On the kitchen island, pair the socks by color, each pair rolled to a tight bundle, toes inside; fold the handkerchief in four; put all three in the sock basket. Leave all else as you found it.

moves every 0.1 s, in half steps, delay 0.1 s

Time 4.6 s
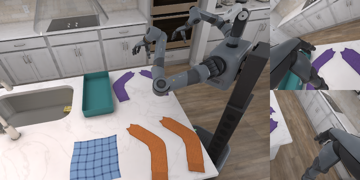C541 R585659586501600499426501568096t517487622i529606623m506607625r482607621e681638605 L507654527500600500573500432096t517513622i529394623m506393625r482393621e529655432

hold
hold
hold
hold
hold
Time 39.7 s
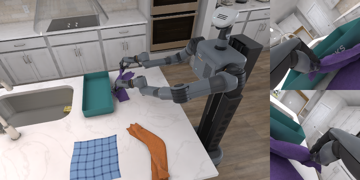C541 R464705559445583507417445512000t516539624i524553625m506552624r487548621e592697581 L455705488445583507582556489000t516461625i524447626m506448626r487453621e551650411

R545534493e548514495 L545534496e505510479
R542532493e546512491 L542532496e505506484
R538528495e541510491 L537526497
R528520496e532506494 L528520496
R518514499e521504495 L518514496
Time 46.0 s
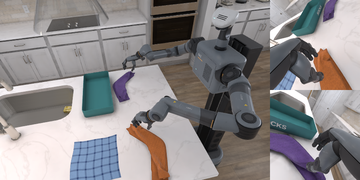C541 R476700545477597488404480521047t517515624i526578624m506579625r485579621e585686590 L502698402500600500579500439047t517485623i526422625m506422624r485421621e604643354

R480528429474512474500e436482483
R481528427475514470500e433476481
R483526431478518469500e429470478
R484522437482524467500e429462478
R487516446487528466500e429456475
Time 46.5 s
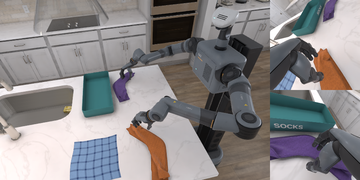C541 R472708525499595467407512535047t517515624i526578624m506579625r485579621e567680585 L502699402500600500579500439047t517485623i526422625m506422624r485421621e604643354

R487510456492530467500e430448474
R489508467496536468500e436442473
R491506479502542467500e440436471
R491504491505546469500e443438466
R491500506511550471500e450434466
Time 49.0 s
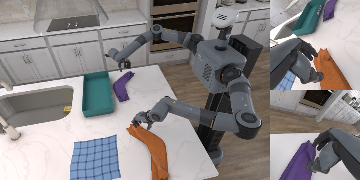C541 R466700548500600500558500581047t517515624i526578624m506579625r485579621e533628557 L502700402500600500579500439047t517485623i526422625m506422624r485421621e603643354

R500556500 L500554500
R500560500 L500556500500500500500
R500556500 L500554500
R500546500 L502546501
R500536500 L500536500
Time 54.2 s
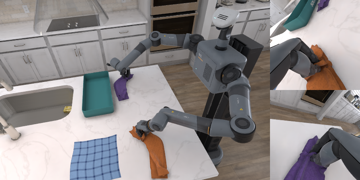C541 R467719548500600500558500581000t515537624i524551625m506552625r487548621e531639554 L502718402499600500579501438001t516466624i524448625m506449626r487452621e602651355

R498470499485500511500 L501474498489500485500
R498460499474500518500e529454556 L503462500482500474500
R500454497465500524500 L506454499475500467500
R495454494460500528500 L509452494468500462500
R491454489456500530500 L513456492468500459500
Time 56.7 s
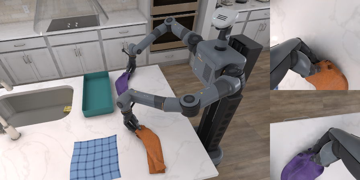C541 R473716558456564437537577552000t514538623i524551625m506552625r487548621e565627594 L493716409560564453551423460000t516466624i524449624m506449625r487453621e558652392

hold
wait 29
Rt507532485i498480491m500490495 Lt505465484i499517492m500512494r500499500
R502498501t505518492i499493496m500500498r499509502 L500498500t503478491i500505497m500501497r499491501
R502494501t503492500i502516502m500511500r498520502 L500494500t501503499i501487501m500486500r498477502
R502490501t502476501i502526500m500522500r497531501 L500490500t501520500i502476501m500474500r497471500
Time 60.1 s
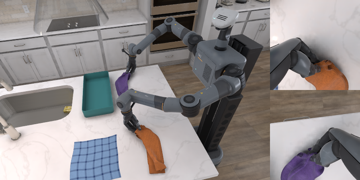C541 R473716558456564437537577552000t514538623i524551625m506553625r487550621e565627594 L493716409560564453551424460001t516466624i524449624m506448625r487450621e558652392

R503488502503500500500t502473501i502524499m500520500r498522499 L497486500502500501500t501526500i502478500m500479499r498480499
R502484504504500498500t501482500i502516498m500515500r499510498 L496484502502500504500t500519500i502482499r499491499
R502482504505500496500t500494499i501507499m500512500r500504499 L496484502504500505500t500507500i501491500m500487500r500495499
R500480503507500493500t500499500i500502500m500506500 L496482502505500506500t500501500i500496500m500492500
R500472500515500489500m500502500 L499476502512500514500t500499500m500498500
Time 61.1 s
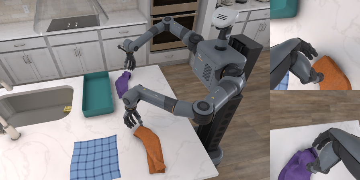C541 R474704558471586458549551570050t517513624i527580625m506580624r484580621e557624588 L493704410540586468567449446051t517487623i527420625m506419624r484420621e570648374

R472504460544494470500 L534502467533506539500
R472512457542494473500 L537512465532506538500e605500440
R477524461535494479500 L532524469528506530500
R484534471526496484500 L525532476521504522500
R492546487514498491500 L514542488512502514500
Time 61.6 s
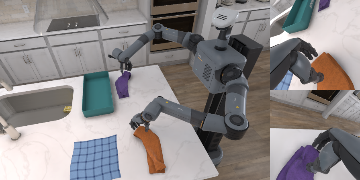C541 R468706549496600493553508585050t517513624i527580625m506580624r484580621e536630564 L500706402506600494575491434050t517487623i527420625m506419624r484420621e597649357

R496550499 L506548499
R499548504 L500544503502500501500
R500536503 L499536502
R501522498 L501524498
R500512497 L502514497
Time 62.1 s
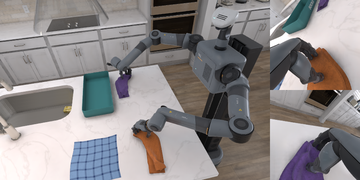C541 R467718548501600499552500585050t517513624i527580625m506580624r484580621e532638557 L501717401499600500574500433050t517486623i527420625m506420624r484420621e601653356

R498510499 L502514497m500500501
R498508499 L501512498
R498508499500500500500
Rm500501501
hold
Rt500501499
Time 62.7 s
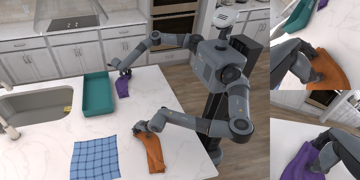C541 R467719548500600500552500585050t517513624i527580625m506580624r484580621e532639557 L501717401498600501574502433050t517486623i527420625m506420624r484420621e602654356

hold
Rm500501501
Lt500501501
Li500501501
Rt500505500i500495500m500495500r500495500 Lt500495500i500505500m500505500r500505500
Rt500505501
Rt500505501i500495500m500495500r500495500 Li499506500m500505500r500505500
Rt500504500i500495500m500496500r500495500 Lt500496500m500505500r500505500
Rt500504500i500495500m500496500r500495500 Lt500496500i500505500m500505500r500505500
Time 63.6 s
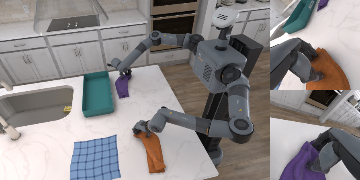C541 R467719548500600500552500585042t517517624i526575625m506575624r485575621e532639557 L501717401498600501574502433043t517483624i526423625m506424624r485425621e602654356

Rt500504500i500495500m500496501r500495500 Lt500496500i499506500m500505500r500505500
Rt500504500i500495500m500496501r500494500 Lt500495500i499506500m500504501r500505500
Rt500505500i500495500m500496500r500494500 Lt500495500i499506500m500504501r500505500
Rt500505500i500495500m500495500r501494500 Lt500495500i499507500m500505500r500505500
Rt500506500i500495500m500495500r501494500 Lt500494500i499507500m500506500r500505500
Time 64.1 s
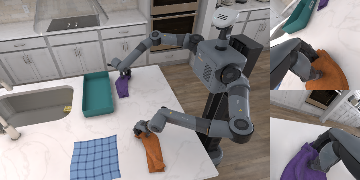C541 R467719548500600499552501585032t517520624i525568625m506569625r486567621e532639557 L501717401498600501574502433033t516479624i526429625m506430625r486432621e602654356

Rt500506500i500495500m500495500r501494500 Lt500494500i499507500m500505500r500505500
Rt500506500i499495500m500495500r501494500 Lt501493499i499508499m500505500r500505500
Rt501507500i499494500m500495500r501494500 Lt501493499i499509499m500505500r500505500
Rt501507500i499494500m500495500r501494499 Lt501493499i500504499m500505500r500505500
Rt501508500i499493500m500495500r501494499 Lm500505500r500505500
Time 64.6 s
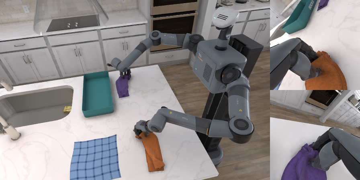C541 R467719548500600499552501585019t516526624i525561625m506562625r486558622e532639557 L501717401498600501574502433019t516473624i525437625m506438625r486440621e602654356

Rt500509499i499493499m500494499r501494500 Lt501494500m500505500r500505500
R500506500t500503499i499492499m500494500 Lt501499500m500506500r500505500
Ri499492499m500494500r500495500 Lt501497499m500501499r500501500
Ri499492498m500494500 Lt502484496i499509498m500504498r500501500
Rm500493499 Lt503471490i499516495m500507496
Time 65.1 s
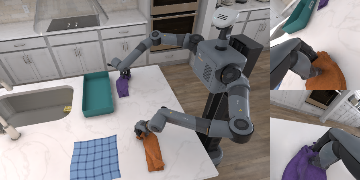C541 R467719548500600499552501585009t516528624i524554626m506555625r487550622e532639557 L501717401498600500574501433016t517473624i525438625m506442625r487447621e602654356

Rt501512498i500495498m500497498 Lt504465485i498520492m500510496
Rt503526492i499489495m500494496
Rt505537486i499483492m500491495 Lm500511496
Rt506540483i498481490m500490494 Lt505469486r500502499
Li499518492
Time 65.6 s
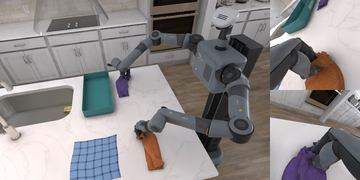C541 R467719548500600499552501585004t516529624i524549624m506551625r487548621e532639557 L501717401498600500574501433007t516466623i525441624m506442625r487446621e602654356

Rm500489494 Lm500512495
Lt505468485i498519492r500502500
hold
hold
Ri498478489
Lr500502499
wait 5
R500500500 L502508497
R500494500500500500500 L502502497498500496500
R498484499492500504500 L502490497493500490500
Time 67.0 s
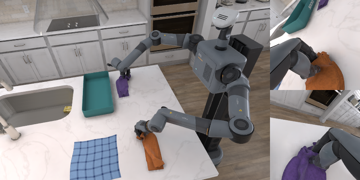C541 R467718548500600499552501585004t516531624i524550625m506551625r487548621e532639557 L501717401499600500574501433007t516466623i525442624m506443625r487447621e602654356

R500472497483500510500 L502476497486500485500
R498462499473500517500e527462554 L503464500478500476500t505467485
R500456497464500523500e539456565 L506458499472500467500
R496454492457500525500 L508456496467500461500
R492458487455498524500 L511458491464500461500m500512495r500502500
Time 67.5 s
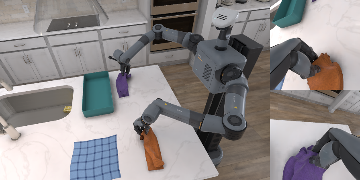C541 R466709546485596477550528582003t516531624i524550625m506551625r487548621e538631568 L503709399520596482571473435007t515466623i524443624m506443625r487447621e594650358

R489460482457498525500 L515458486464500461500
R486462478456500527500t506537484 L519460481467500461500
R488466479457500525500 L519466484467500464500r500502499e448474534
R492476484462500522500 L517476487469500468500
R496500495473500517500 L505498496478500476500
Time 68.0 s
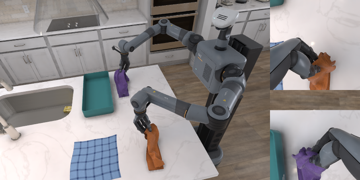C541 R462698539465573442538568563002t515533624i524550625m506552625r487548621e550626583 L509699394550574455555432451006t515466623i524443624m506444625r487448622e579644366

R504526508485500511500 L494524505486500485500
R512538521492500504500 L481538516
R518544530 L472544524i499518493
R523542539 L468542531500502500500t506467485
R527538544 L466538533
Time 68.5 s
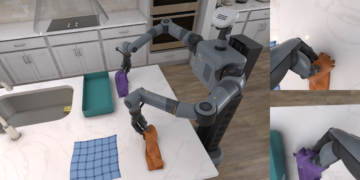C541 R464706543460564434533577555002t515533624i524550625m506552625r487548621e557628588 L505706398557564449548423457006t515466623i524444624m506444625r487448621e570646374

R527532544 L465532534t506466485i499518492m500512495r500502500
R526530539 L466528533
R525526538 L469526529500500500500i498519492
R521522535 L471524526t506465484m500513494r500503499
R517518525 L478518521
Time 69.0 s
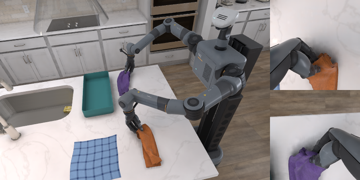C541 R471714555460564435533577555002t515533624i524550625m506552625r487548621e563628593 L496714406557564449547423457006t515466624i524444625m506444625r487449622e561651386

R511510515 L485510514
R505504506
R502500501
hold
R500500500 L500502500
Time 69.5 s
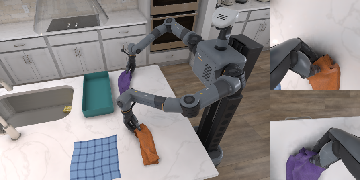C541 R473716558460564434533577555002t515533624i524550625m506552625r487548621e565628594 L493716409557564448547423457006t515466624i524444625m506445625r487450622e558653392

Lt506464484
hold
Li498519491m500513494
hold
Li498520491r500503499
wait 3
Lt506463483
hold
hold
Lm500514494
hold
Rt505534485i498480490m500489494r500501500 Lt506465485i498518492m500512494r500501500
R500498500t503518494i500495497m500501498r499509501 L500498500t503481493i500506497m500500497r499491501
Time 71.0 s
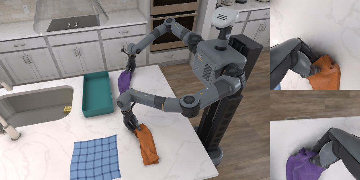C541 R473716558460564435534577555002t515533624i524550625m506552625r487548621e565628594 L493716409557564448547423457005t515466624i524444625m506445626r487450622e558653392

R500496500t502494499i502517501m500518500r498524501 L500496500t502508499i501485500m500486499r498479501
R502492501t502479500i503528501m500529501r498526500 L500494500t501521500i502479500m500475500r497472499
R502490501501498498500t502474500i502525499m500524499r498524499 L499490502502500501500t501525500i502479500m500477500r498478499
R500486503504500498500t500483501i502518499m500514499 L498488503503500502500i501485500m500479500r499489498
R502486504505500496500t500494500i501508499m500508499 L495490504505500504500t500506500i501493500m500482499r500495499
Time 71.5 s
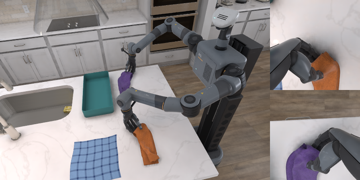C541 R473714558461565435534576555048t517514624i526577625m506579625r485579622e565628594 L493714409556565449548424456046t517486624i526422625m506426624r485421622e558652392

R499482504507500497500i500503500m500503500 L495486504504500505500i500498500m500485499
R500478503510500493500m500499500 L496480502507500507500t500499500m500489499
R502468501519500487500m500499500 L499472502515500516500m500497500
R500462497530498482500m500499500 L502464497524500525500m500506501e540482435
R497460488538496478500e454494469 L508460489531502532500m500508501e556486420
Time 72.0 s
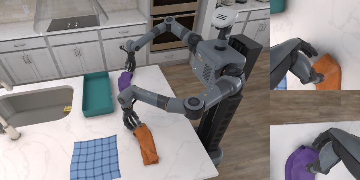C541 R474708560466575444539566564055t517511624i527582625m506582624r484582621e564627593 L491709410549575455555434449058t517489624i527418625m506410623r484418621e561650386

R490466480544492477500 L513466485535508533500
R483480473547486480500 L518482479536516531500
R479496468547478480500 L524496473538522530500
R477506464544474480500 L527504470538524530500
R478512462542474483500 L528510468534526527500
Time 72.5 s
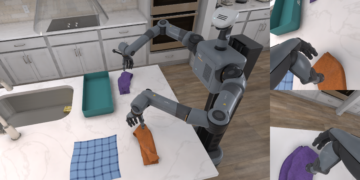C541 R471703554489596476537526589055t517511624i527582625m506582624r484582621e549627581 L495703406519596480561473426055t517489624i527418625m506417624r484418621e580650366

R482520467535476489500 L526520472530524524500
R488532476526482492500 L520532480524518518500
R492544487515490493500 L513542489515510511500
R495550496e485518477 L505546496505504504500
R499546502 L500542500e498512503
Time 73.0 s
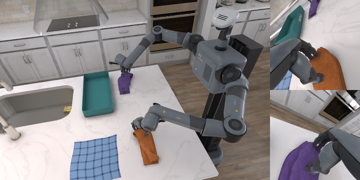C541 R468712548501600500523500597055t517511624i527582625m506582624r484582621e537633566 L500711401499600500550500414055t517489624i527418625m506417624r484418621e595655358

R500534500 L500534500
R501522498 L503522500
R501512498 L504518498
R500508500 Lm500501501
hold
